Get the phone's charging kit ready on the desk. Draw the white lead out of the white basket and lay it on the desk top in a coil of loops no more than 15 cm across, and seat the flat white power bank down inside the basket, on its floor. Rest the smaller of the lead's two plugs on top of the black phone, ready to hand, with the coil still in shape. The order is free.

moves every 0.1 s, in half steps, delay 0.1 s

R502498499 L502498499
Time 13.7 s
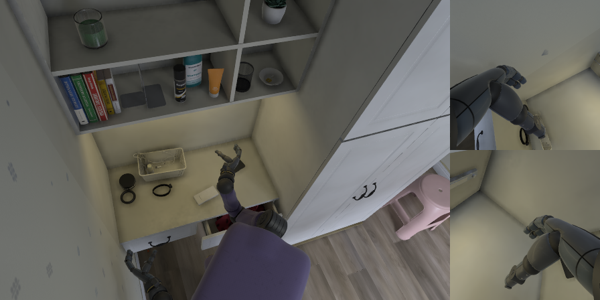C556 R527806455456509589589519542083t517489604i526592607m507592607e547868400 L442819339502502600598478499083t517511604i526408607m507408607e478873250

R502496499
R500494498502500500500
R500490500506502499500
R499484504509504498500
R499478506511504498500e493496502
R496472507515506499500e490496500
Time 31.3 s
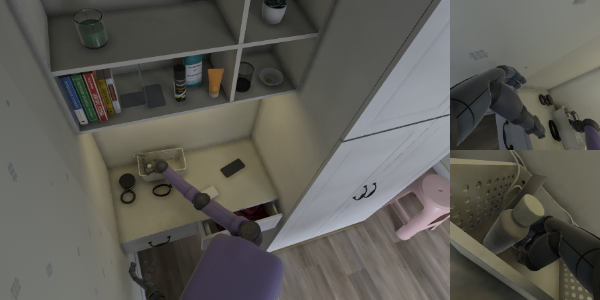C556 R435915486501600496476505597018t517524605i526557606m507557606e501874420 L436878342502506600596471500083t517511604i526408607m507408607e488930265

hold
hold
hold
hold
R505494495
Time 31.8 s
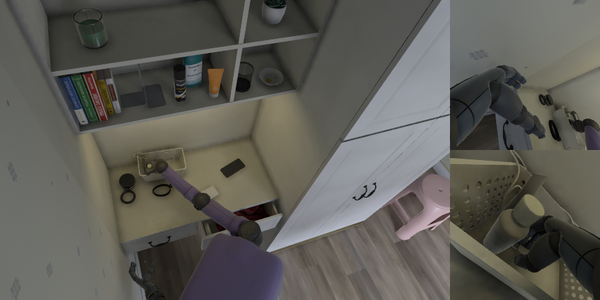C556 R435915486501600496476505597022t517522606i526559606m507559606e501874420 L436878342502506600596471500083t517511604i526408607m507408607e488930265

hold
hold
hold
R503500497
R503504497
R503508497
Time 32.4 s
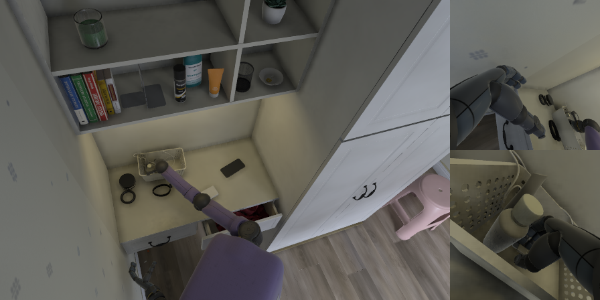C556 R436915486501600496476505597022t517522606i526559606m507559606e501875420 L436878342502506600596471500083t517511604i526408607m507408607e488930265

R503510495
R505510495i500499500m500499500
R505510495i500499500m500499500
R503506495
hold
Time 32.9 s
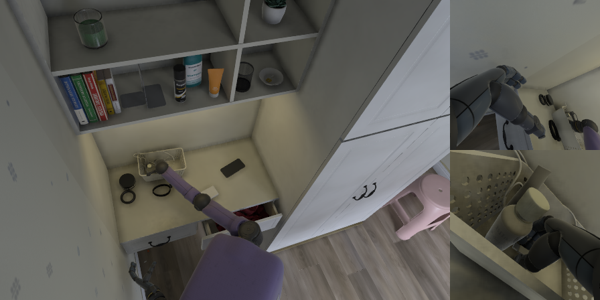C556 R435917486501600496476504597022t517522606i526559606m507559606e501875419 L436878342502506600596471500083t517511604i526408607m507408607e488930265

Rm500500501
R503506495498498500500i500500501
hold
Ri500501501m500501501
R506508493498500500500
R506510493
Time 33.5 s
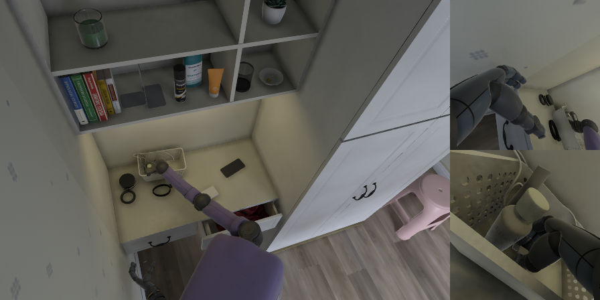C556 R435917487501600496475504597021t517522606i526558607m507558607e502876419 L436878342502506600596471500083t517511604i526408607m507408607e488930265

hold
R503512495
R503514495
Ri500502500m500502500
hold
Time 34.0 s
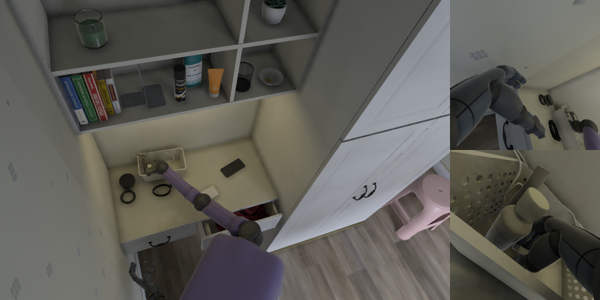C556 R435917487500600497475503597021t517521606i526558606m507558606e501875419 L436878342502506600596471500083t517511604i526408607m507408607e488930265

Rm500503501
Ri500503501
hold
Rt500501500i500502501
Rt500505500i500497501m500497501
hold
Ri500496500m500496500
Rt500504500i500495500m500495500
Rt500504500i500495500m500495500
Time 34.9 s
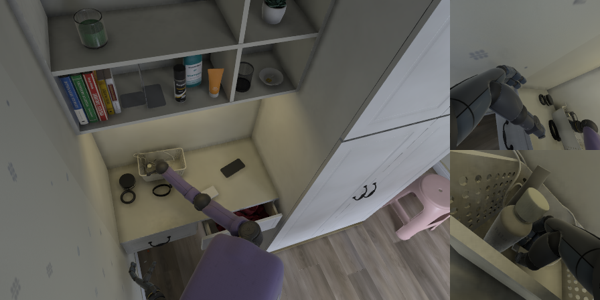C556 R435917487500600497475503597014t517526606i526556606m507556606e501875420 L436878342502506600596471500083t517511604i526408607m507408607e488930265

R506514491t500499500m500501500
Rt500505499i500497499m500499500
Rt501515495i500491496m500496498
Rt502524491i500485493m500492497
Rt503524489i500484492m500491496
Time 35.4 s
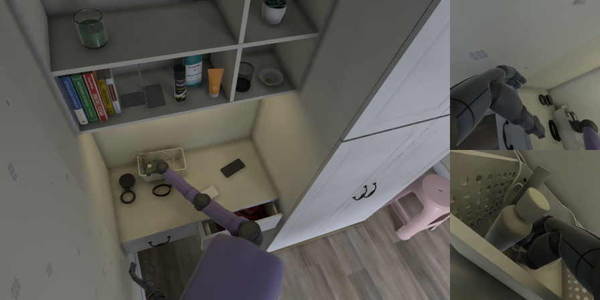C556 R435917487500600497475503597010t517528605i526554606m507554606e502876419 L436878342502506600596471500083t517511604i526408607m507408607e488930265

Ri500484493m500491497
Rt503523490
Rt502522491
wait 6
R506510493
R506508493
R506504493
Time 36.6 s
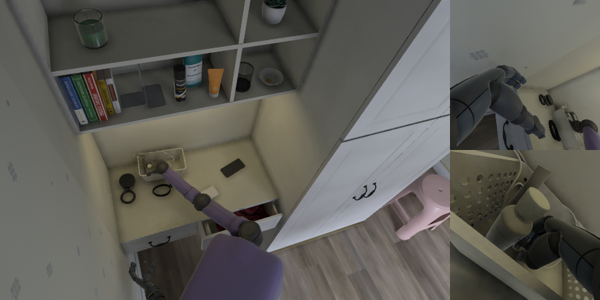C556 R435917486500600496475504597008t517530605i526553606m507553606e502876419 L436878342502506600596471500083t517511604i526408607m507408607e488930265

R506496493
R505482495
R505472495
R503456497t502517492i500487494
R503454497t502518492m500494498
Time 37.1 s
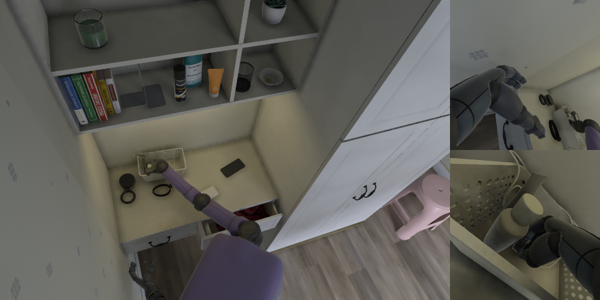C556 R436913486501600495475505597000t517535604i526550605m507550605e501875420 L436878342502506600596471500083t517511604i526408607m507408607e488930265

R503464497
R505476497
R505486497
hold
hold
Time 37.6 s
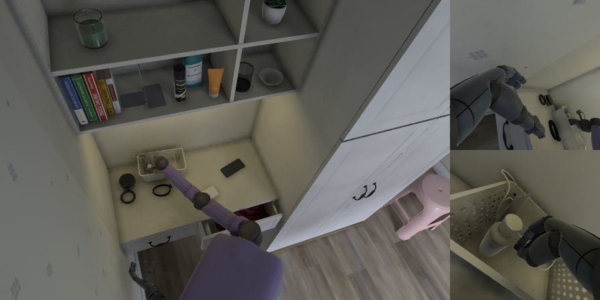C556 R436906486501600495475505597000t517536604i526550606m507550606e501873420 L436878342502506600596471500083t517511604i526408607m507408607e488930265

R503480497502498500500
R503462497502494500500
R503444497502490500500
R503432497504488501500
R503426495504486501500
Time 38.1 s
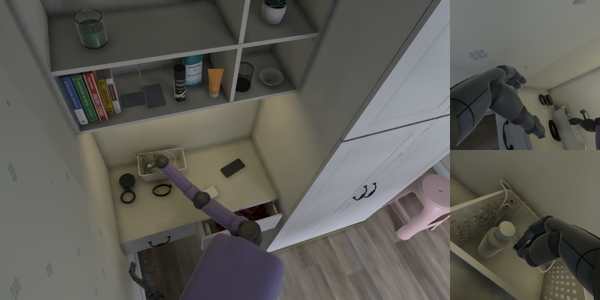C556 R436898486501600497470503595000t517536604i526550606m507550606e501871421 L436878342502506600596471500083t517511604i526408607m507408607e488930265

R503424495504486501500
R501422496504486501500
R497420497507486504500
R493414496514484510500
R491406496521480513500
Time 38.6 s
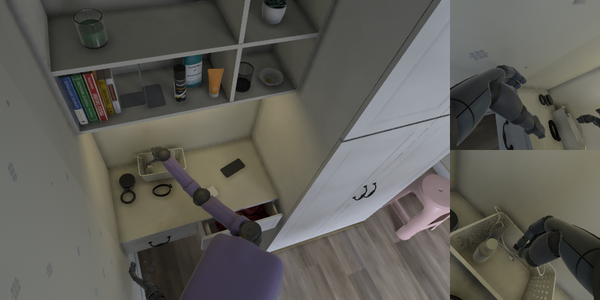C556 R435878486498600502458497590000t517536604i526550606m507550606e500863422 L436878342502506600596471500083t517511604i526408607m507408607e488930265

R489402495525480516500
R485400494527480517500
R485402494527480517500
R484402496525480516500
R486402497525480516500
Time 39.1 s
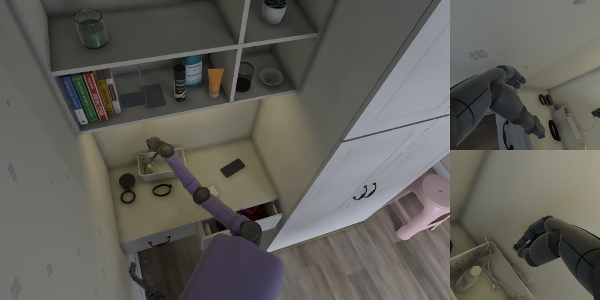C556 R430852486481595523444470577000t517536604i526550606m507550606e500859422 L436878342502506600596471500083t517511604i526408607m507408607e488930265

R487402495524482518500
R491404496522486518500
R495404495520492517500
R498406493519496517500
R498406491519496517500
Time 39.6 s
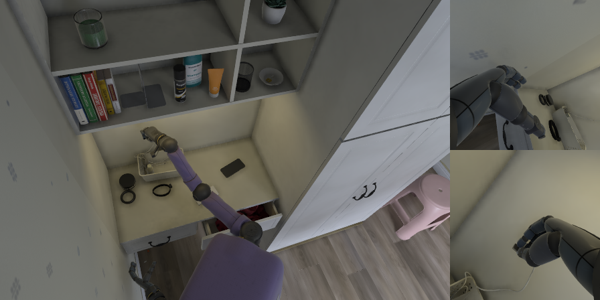C556 R426827486463585538442447561000t517536604i526550606m507550606e500850422 L436878342502506600596471500083t517511604i526408607m507408607e488930265

R498406493517496516500
R498406493517498516500
R500406492517498516500
R502406492519496517500
R510408494518496519500
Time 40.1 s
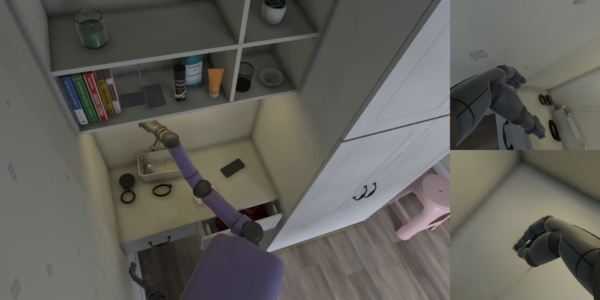C556 R424802486450571549450430550000t517536604i526550606m507550606e501837421 L436878342502506600596471500083t517511604i526408607m507408607e488930265

R524414496516500518500
R549432500512506511500
R569450503505510503500
R583468498502512500500
R588476486500514502500
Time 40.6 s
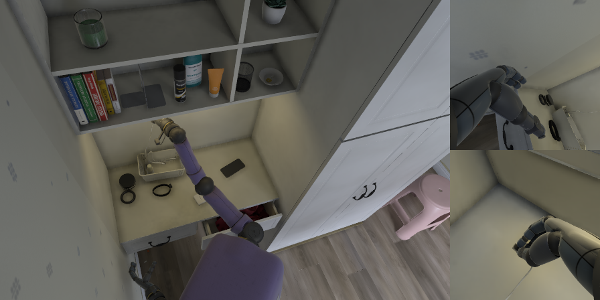C556 R435783486445560558459420544000t517536604i526550606m507550606e504835423 L436878342502506600596471500083t517511604i526408607m507408607e488930265

R585482463503512503500
R582480442507508506500
R578482424509506506500
R574484417509504506500
R570482414509504506500
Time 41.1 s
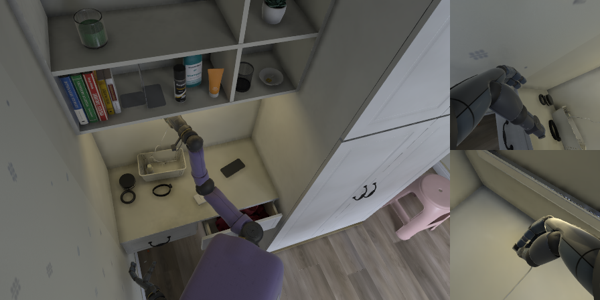C556 R457779474448554566467416543000t517536604i526550606m507550606e503845425 L436878342502506600596471500083t517511604i526408607m507408607e488930265

R568478416509504506500
R566468417512502509500
R563456419516500512500
R558446424519498515500
R551438426520496517500
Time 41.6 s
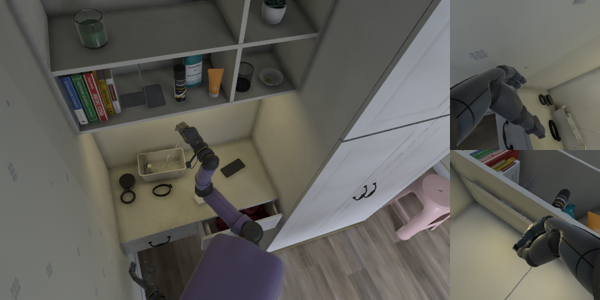C556 R475770453445541572475409533000t517536604i526550606m507550606e502843424 L436878342502506600596471500083t517511604i526408607m507408607e488930265

R549432427522494518500
R546428431524494518500
R539418442524494518500
R529410456524494520500
R519402474522494520500
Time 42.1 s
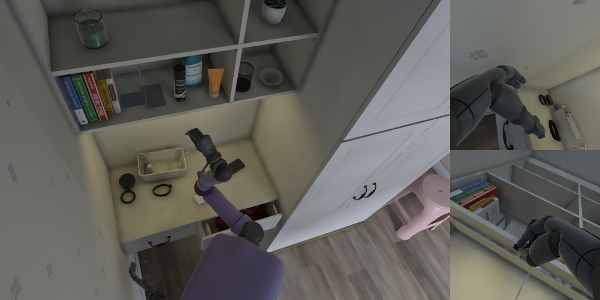C556 R486750436436515575490401512000t517536604i526550606m507550606e502832421 L436878342502506600596471500083t517511604i526408607m507408607e488930265

R510396486522494520500
R506394493522494520500
R503394495522494520500
R503394497522494520500
R503394497521494522500
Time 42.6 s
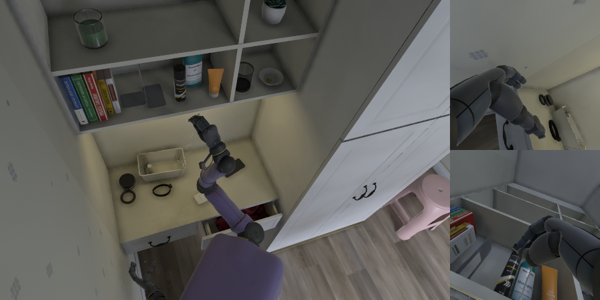C556 R487722433431489572508401492000t517536604i526550606m507550606e506818417 L436878342502506600596471500083t517511604i526408607m507408607e488930265

R503394497521494522500
R501398496520496519500
R503420497517496514500
R503446497512496511500
R502474500
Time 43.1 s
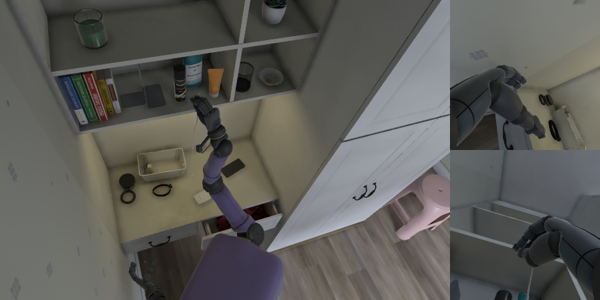C556 R487697433432466565525406477000t517536604i526550606m507550606e513805412 L436878342502506600596471500083t517511604i526408607m507408607e488930265

R500490498
hold
hold
hold
hold
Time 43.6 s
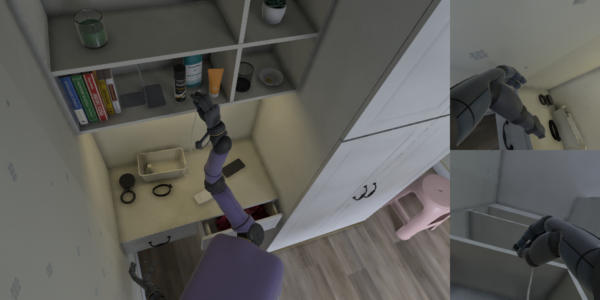C556 R487695433432464564526407476000t517536604i526550606m507550606e513805411 L436878342502506600596471500083t517511604i526408607m507408607e488930265

hold
hold
hold
hold
hold
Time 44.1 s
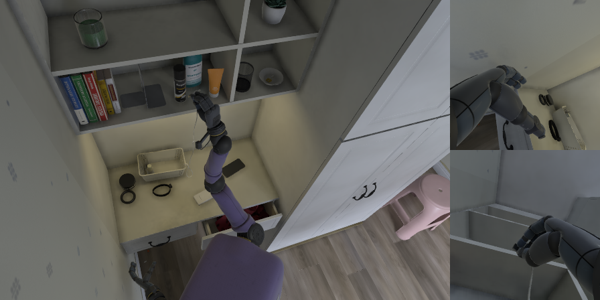C556 R487695433432464564526407476000t517536604i526550606m507550606e513805411 L436878342502506600596471500083t517511604i526408607m507408607e488930265

hold
hold
hold
hold
hold
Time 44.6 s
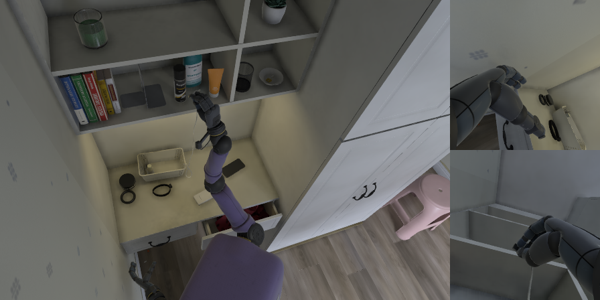C556 R487695433432464564526407476000t517536604i526550606m507550606e513805411 L436878342502506600596471500083t517511604i526408607m507408607e488930265

hold
hold
hold
hold
hold
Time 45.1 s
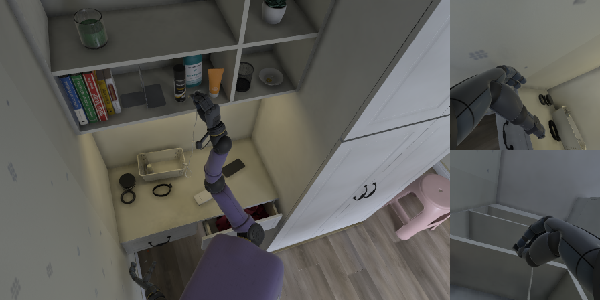C556 R487695433432464564526407476000t517536604i526550606m507550606e513805411 L436878342502506600596471500083t517511604i526408607m507408607e488930265

R503494497 L502494499
R505488495e504492501 L502488499e485488486
R505478495e504484499 L503478497e477478476
R508472494502500500500e505478497 L503472497e479468474
R505466495e506472493 L502466499e481462477
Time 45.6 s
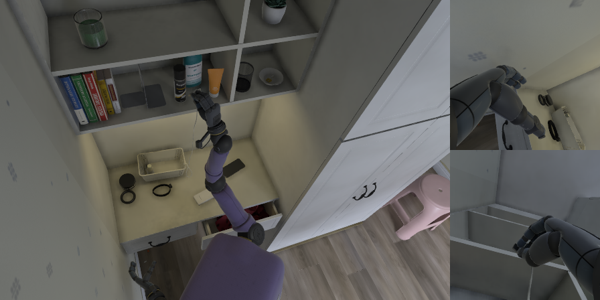C556 R487692432432464564526407476000t517536604i526550606m507550606e514801411 L436875341502506600596471500083t517511604i526408607m507408607e484926261

R505460497e508464492 L500460498e481454477
R503454497e511458490 L500454498e482450479
R503448497e515452489 L502448499e480446483
R503442497e518446484 L502442499e475444486
R503448497e514452487 L502448499500500502500e483446486
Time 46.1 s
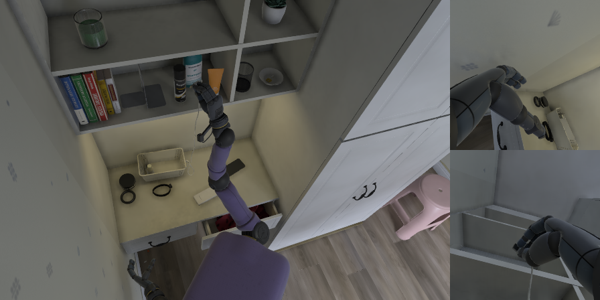C556 R488680432432464564526407475000t517536604i526550606m507550606e518788408 L436863342502506600596471500083t517511604i526408607m507408607e479912256

R503452497e511456490 L500454498e493450488
R502456500e510458492 L500456498e500452492
R502456499e510458492 L502454499e501452494
R502456499e508458494 L502454499e503454497
R500454498e508456492 L500454498e503454497
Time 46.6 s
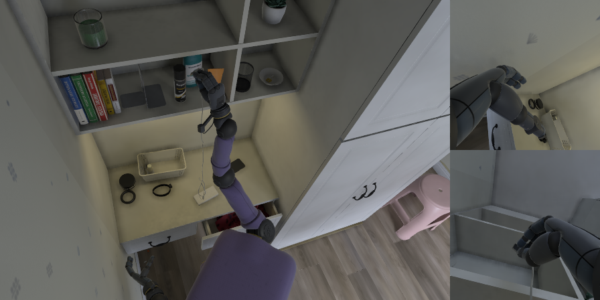C556 R488668432432464564526407475000t517536604i526550606m507550606e522776405 L436850342502506600596472500083t517511604i526408607m507408607e478899254

R500452498e510456492 L500454498e502452499
R501456496e508458494 L502456499e503454495
R503456497e508458494 L502456499e503454497
R502456499e508458494 L500456498e503454497
R502454499e508456492 L500454498e502454499
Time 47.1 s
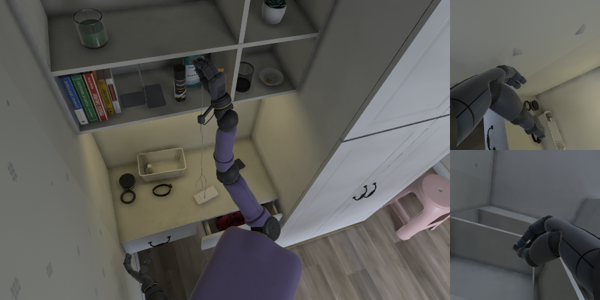C556 R488656432432464564526407475000t517536604i526550606m507550606e524764403 L436839342502506600596472500083t517511604i526408607m507408607e479887253

R502456499e506458493 L502456499e502454499
R501458496e505460495 L502458499e503456497
R500456498e508456494 L500456498e500454498
R502456499e508456494 L500456498e502454499
R503454497e508454492 L500454498e502454500
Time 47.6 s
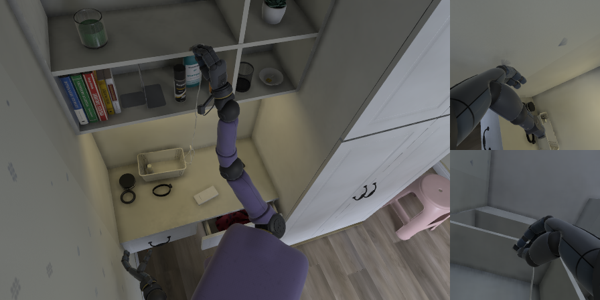C556 R488645432432464564526407475000t517536604i526550606m507550606e526752402 L436827342502506600596472500083t517511604i526408607m507408607e480874253

R502456499e506456493 L502458499e502456499
R502458499e505460497 L502458499e503456497
R500458498e505460497 L502458499e503454497
R502456499e505456495 L500456498e500454498
R503456497e506456493 L500456498500500498500e500456500
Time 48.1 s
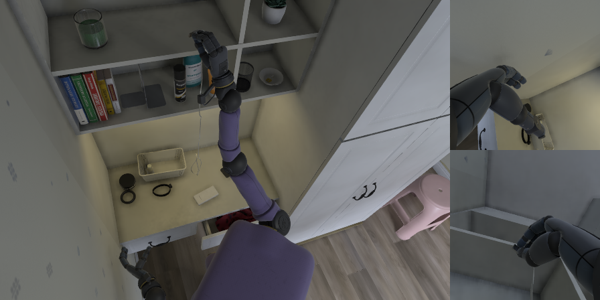C556 R487634432432464564526407475000t517536604i526550606m507550606e528740400 L436816342502506600596472500083t517511604i526408607m507408607e481862252

R503456497e505456495 L500456498e500456500
R500454498e505454495 L502454499e500454500
R502454499e505454495 L502454499e500454498
R502456499e503456497 L502456499e500456498
R503456497e503458497 L502456499e502456500
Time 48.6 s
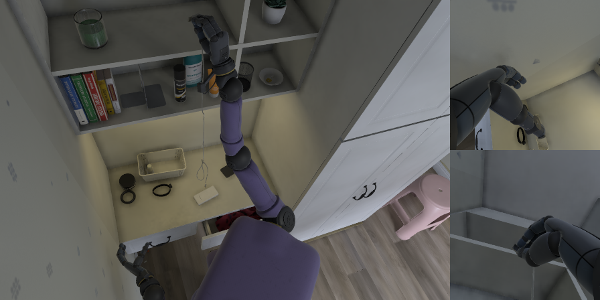C556 R487622433432464564526407475000t517536604i526550606m507550606e530728399 L436805342502506600596471500083t517511604i526408607m507408607e481850252

R501458496e503458497 L502456499e502456500
R500458498e503458497 L500458498e500458500
R502460499e501460496 L500460498e500458498
R503462497e498464500 L500462498e503458497
R503470497e492474506 L502468499e506460493
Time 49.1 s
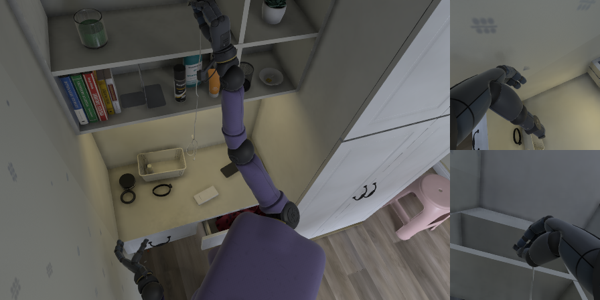C556 R487612433432464564526407475000t517536604i526550606m507550606e530717398 L436794342502506600596471499083t517511604i526408607m507408607e482839251

R502476499e492480506 L502476499e505470495
R502484499e498486501 L502484499e502482499
Re500492498
hold
hold
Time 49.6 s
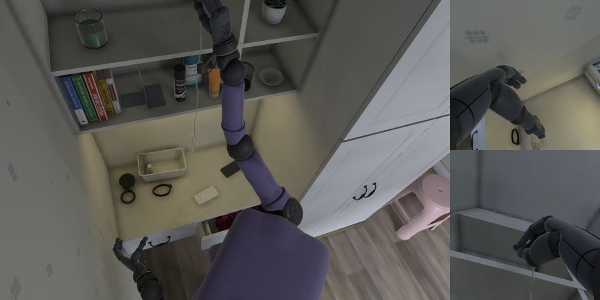C556 R486608433432464564526407475000t517536604i526550606m507550606e529715399 L436791342502506600596471500083t517511604i526408607m507408607e483835250

hold
hold
hold
R503496497
hold
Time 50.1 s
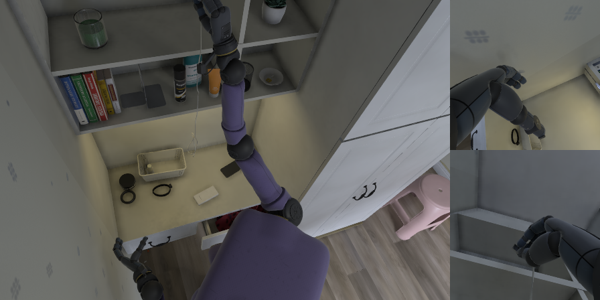C556 R487608433432464564526407475000t517536604i526550606m507550606e529715399 L436790342502506600596471500083t517511604i526408607m507408607e483835250

hold
hold
hold
hold
hold
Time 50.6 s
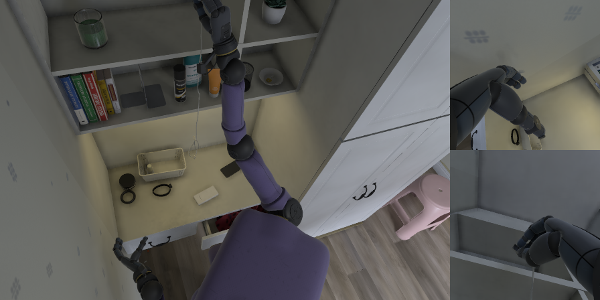C556 R487608433432464564526407475000t517536604i526550606m507550606e529715399 L436790342502506600596471500083t517511604i526408607m507408607e483835251

hold
hold
hold
hold
hold
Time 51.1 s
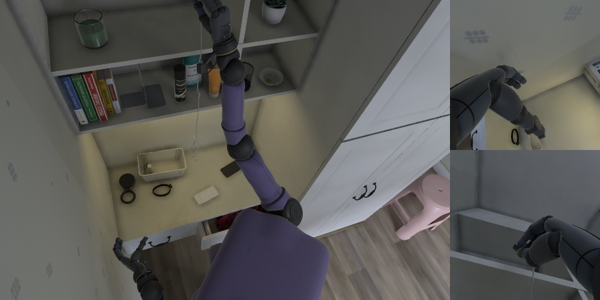C556 R486608433432464564526407475000t517536604i526550606m507550606e529714399 L436790342502506600596471500083t517511604i526408607m507408607e483835251

hold
hold
hold
hold
hold
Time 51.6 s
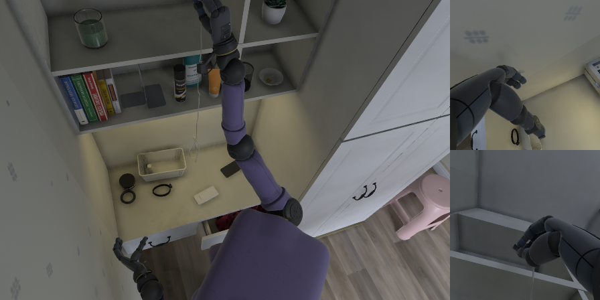C556 R487608433432464564526407475000t517536604i526550606m507550606e529714399 L436790342502506600596471500083t517511604i526408607m507408607e483835251

hold
hold
hold
hold
hold
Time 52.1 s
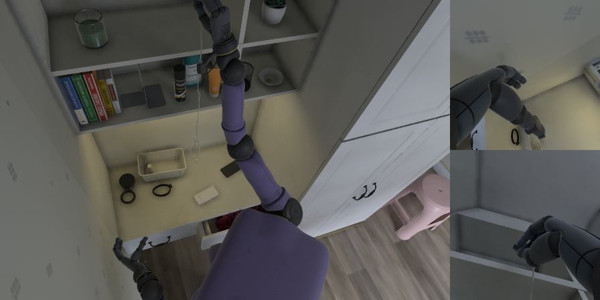C556 R487608433432464564526407475000t517536604i526550606m507550606e529714399 L436790342502506600596471500083t517511604i526408607m507408607e483835251

hold
hold
hold
hold
hold
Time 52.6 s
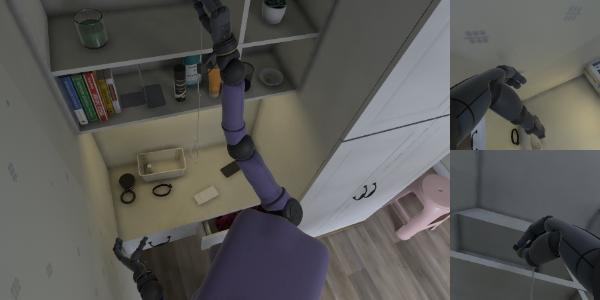C556 R487608433432464564526407475000t517536604i526550606m507550606e529714399 L436790342502506600596471500083t517511604i526408607m507408607e483835251

hold
hold
hold
hold
hold
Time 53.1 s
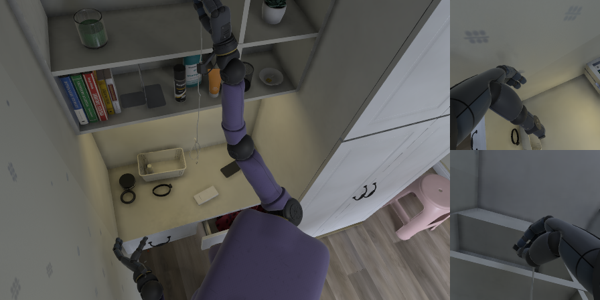C556 R487608433432464564526407475000t517536604i526550606m507550606e529714399 L436790342502506600596471500083t517511604i526408607m507408607e483835251

hold
hold
hold
hold
hold
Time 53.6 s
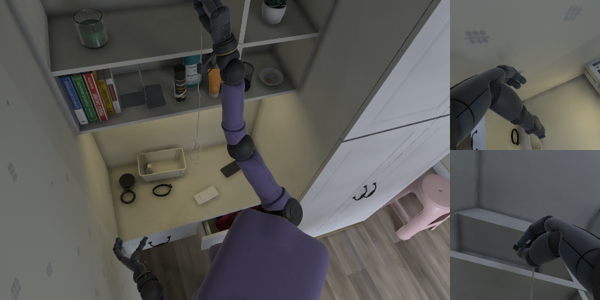C556 R487608433432464564526407475000t517536604i526550606m507550606e529714399 L436790342502506600596471500083t517511604i526408607m507408607e483835251

hold
R499500487 L509498504500500502500t500490501i500511500m500511500e499498498
R493502478500498500500 L518500511501500504500t500489501i500512500m500512500e499498496
R486504466500496500500 L527502517502502507500t500487501i500512500m500512500e499500496
R481504458500494500500 L532504520502502509500t500488500i500511500m500511500e506504501
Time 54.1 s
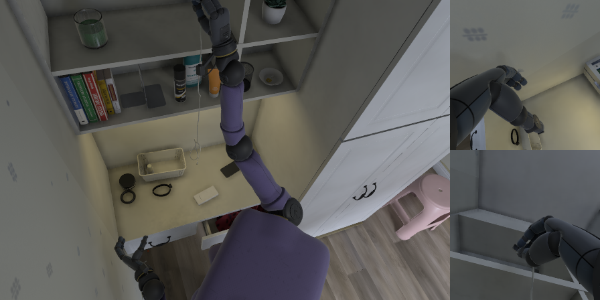C556 R485608430432464563527407476000t517536604i526550606m507550606e527716398 L438791344502505600596473499068t517502606i526418607m507418607e483835250

R478504455500494500500 L536502523502502509500t500488500i500512500m500512500e503502503
R480504454500494500500 L536502523502502509500t500487500i500512500m500512500e500500502
R482504454500494500500 L536504523502502509500t500488500i500512500m500512500e503502505
R480504456500494500500 L536504523502500509500t500490500i500512500m500512500e503502505
R480506456500494500500 L535504525502500509500t500491500i500506500m500506500e501498504
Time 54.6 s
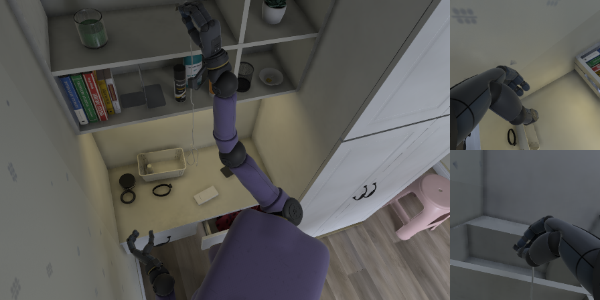C556 R479610419428464560528407477000t517536604i526550606m507550606e521718392 L447792350503504600598481497034t517484606i526435607m507435607e484836251

R480506456500494500500 L535502525504502509500t500498500i500506500m500506500e504500507
R480506456500494500500 L536502523502502509500t500497500e502502509
R480506456500494500500e489508487 L536504523502502509500t500499499i500503499m500502499e496500507
R482504456502494500500e493506494 L534504523502502509500t500493498i500505498m500503499e490496506
R481504458502494500500e493506494 L535504525502502509500t500498500i500500499m500500499e492494508
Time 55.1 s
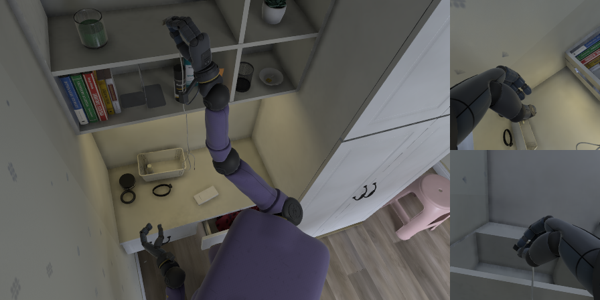C556 R473612407425464556529407479000t517536604i526550606m507550606e517720388 L456794357504502600599489496020t517478605i526442606m507442606e484835253

R480506456500494500500e494504492 L535502525502502509500i500499500m500499500e503500513
R480506456500494500500e494504492 L536502523502502509500t500502501e516506518
R482504456500494500500e496502493 L537504524502502509500e522508520
R483504459500494500500e496502493 L536504523502502509500e520506519
R487504468500494500500e497502495 L527502517502502507500
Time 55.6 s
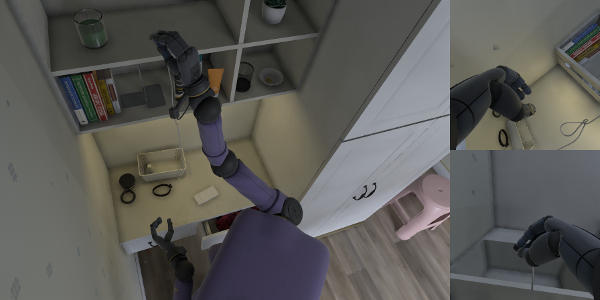C556 R466614396422464551530407481000t517536604i526550606m507550606e515721386 L465795364506501600600497494019t517477606i526442606m507442606e488837257

R491502477e499500498 L518502511501500504500
R497500487 L511498505501500502500
R501498494
L502498499
hold
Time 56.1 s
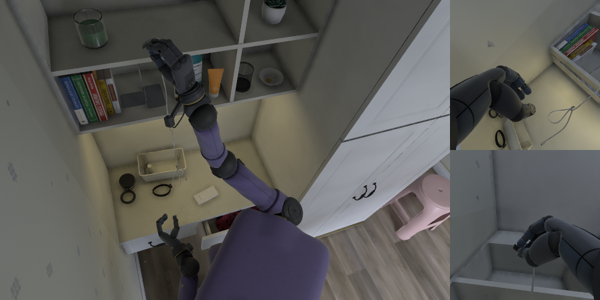C556 R464615392421464550530407482000t517536604i526550606m507550606e515721385 L468795366506500600600500494019t517477606i526442606m507442606e490837259

hold
hold
R504498499
L503496497
hold
